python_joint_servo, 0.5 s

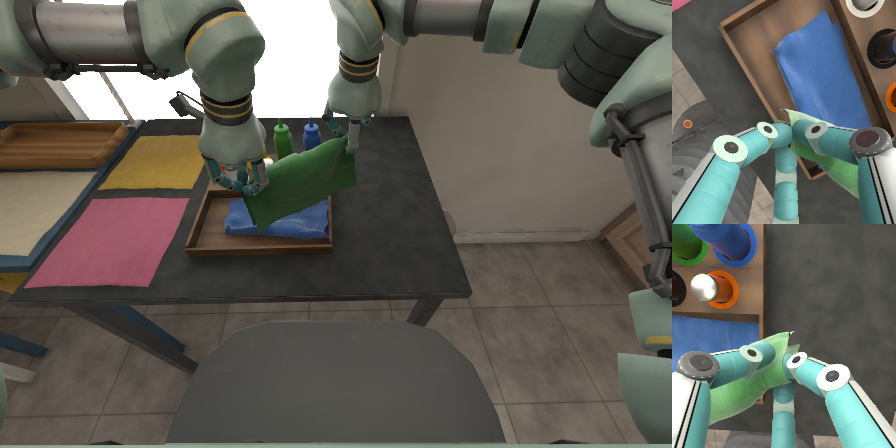R joints 111 13 -104 78 -106 93 -28, 595 -27 187, 22 4 -97, -43 -89 -14, 8, tips 0 -17 145, -3 -1 144, -15 8 145. L joints 114 32 -100 113 -118 115 43, 462 165 185, 13 18 -98, 99 4 14, 4, tips 0 16 145, 3 2 145, -11 -4 146. Torso joints 281. Base. Head 0 50. Camera 104 1 512, 64 0 -77, 0 -100 0
right.servo_j([1.939, 0.224, -1.818, 1.362, -1.854, 1.616, -0.485])
right.gripper.move(0.008)
right.move_thumb(0.000, -0.017, 0.145)
right.move_index(-0.003, -0.001, 0.144)
right.move_middle(-0.015, 0.008, 0.145)
left.servo_j([1.985, 0.563, -1.752, 1.965, -2.063, 2.004, 0.746])
left.gripper.move(0.004)
left.move_thumb(0.000, 0.016, 0.145)
left.move_index(0.003, 0.002, 0.145)
left.move_middle(-0.011, -0.004, 0.146)
torso.move(0.281)
base.move(0.000, 0.000, 0.000)
head.move(-0.001, 0.873)

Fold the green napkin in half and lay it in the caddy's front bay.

right.servo_j([1.945, 0.147, -1.806, 1.399, -1.925, 1.627, -0.126])
right.gripper.move(0.000)
right.move_thumb(0.000, -0.010, 0.142)
right.move_index(-0.008, -0.005, 0.140)
right.move_middle(-0.007, 0.004, 0.141)
left.servo_j([2.023, 0.710, -1.835, 1.944, -2.117, 1.891, 0.397])
left.gripper.move(0.000)
left.move_thumb(0.000, 0.013, 0.143)
left.move_index(-0.008, 0.004, 0.139)
left.move_middle(0.000, 0.000, 0.140)
